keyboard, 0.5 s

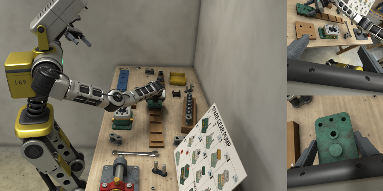R 82 785 1431, 0 73 69, 100 0 -1, 81. L -327 477 1509, 69 47 -54, -40 -37 -84, 110. Base. Camera 826, 1 47 88, 100 -2 0

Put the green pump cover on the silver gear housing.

R> r1 w1 x10
